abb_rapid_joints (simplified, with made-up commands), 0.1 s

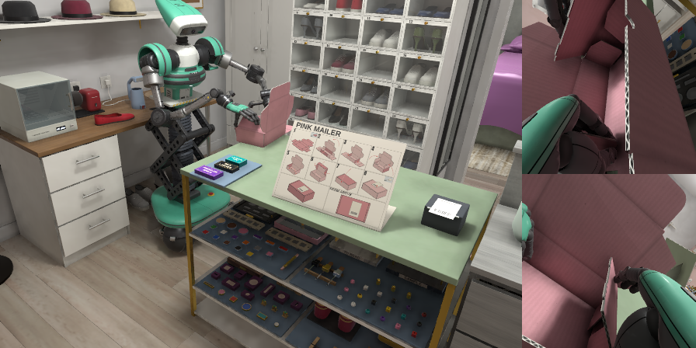R joints 28 15 -23 108 4 -65 21, 594 -100 936, 38 6 -92, 91 14 39, 96, tips 15 -24 117, 22 117 118, 4 117 119, -13 117 115, -28 112 96. L joints 65 40 -73 87 58 -32 -17, 623 82 866, 43 1 -90, -47 86 -21, 0, tips 10 -41 122, 17 -53 124, 4 -52 125, -13 -52 122, -29 -54 110. Torso joints 262. Base. Camera 1798 -1555 1594, -55 71 -44, 79 62 3
T_ROB_R: MoveAbsJ [28.0,14.7,-23.4,108.3,4.1,-65.3,21.1], v10, fine, tool0;
T_ROB_R: g_MoveTo 96.0;
T_ROB_R: Set_thumb [14.7,-23.9,117.0];
T_ROB_R: Set_index [21.7,116.7,117.7];
T_ROB_R: Set_middle [3.6,117.0,119.3];
T_ROB_R: Set_ring [-12.9,117.3,115.1];
T_ROB_R: Set_little [-27.6,112.5,96.4];
T_ROB_L: MoveAbsJ [64.8,39.8,-73.0,86.9,57.8,-31.7,-16.7], v10, fine, tool0;
T_ROB_L: g_MoveTo 0.0;
T_ROB_L: Set_thumb [10.3,-40.5,122.0];
T_ROB_L: Set_index [16.6,-52.6,124.1];
T_ROB_L: Set_middle [4.1,-52.1,125.0];
T_ROB_L: Set_ring [-12.6,-52.1,122.0];
T_ROB_L: Set_little [-29.0,-53.9,110.2];
Set_torso [262.3];
Set_base [0.0,0.0,0.0];

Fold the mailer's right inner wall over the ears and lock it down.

T_ROB_R: MoveAbsJ [30.9,15.3,-23.3,104.6,9.5,-64.8,17.6], v150, fine, tool0;
T_ROB_R: Set_thumb [15.5,-22.1,117.9];
T_ROB_R: Set_index [23.0,116.2,118.2];
T_ROB_R: Set_middle [4.4,116.8,119.0];
T_ROB_R: Set_ring [-12.6,118.0,115.0];
T_ROB_R: Set_little [-27.9,113.8,95.7];
T_ROB_L: MoveAbsJ [63.9,39.1,-73.7,85.0,58.9,-30.6,-17.7], v150, fine, tool0;
T_ROB_L: Set_thumb [18.9,-70.3,106.8];
T_ROB_L: Set_index [19.7,-36.5,117.0];
T_ROB_L: Set_middle [4.7,-43.5,120.6];
T_ROB_L: Set_ring [-11.5,-46.0,119.7];
T_ROB_L: Set_little [-27.2,-50.3,109.4];
Set_base [0.1,0.0,0.0];
